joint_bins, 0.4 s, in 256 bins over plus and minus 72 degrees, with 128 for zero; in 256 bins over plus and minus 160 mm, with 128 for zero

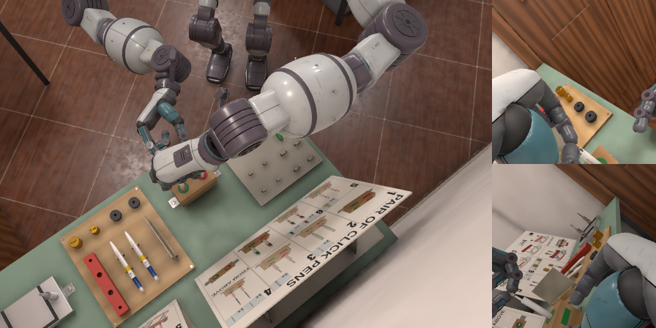R joints 65 30 -49 119 -30 -59 152, 797 -12 853, 74 67 -5, 67 -74 0, 17, tips 21 32 154, 23 84 155, 9 54 93. L joints 119 33 -70 82 92 -64 -19, 889 35 926, 7 -6 -100, -45 89 -8, 0, tips 24 -48 133, 28 -67 135, 9 -55 81. Torso joints 271. Base. Camera 1156 226 1838, -34 -5 -94, -17 99 0

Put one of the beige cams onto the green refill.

128 128 128 128 128 128 128 36 128 128 128 128 128 128 128 128 128 128 128 128 128 128 128 128 1 128 128 128 128 128 128 128 128 128 128 128 128 128
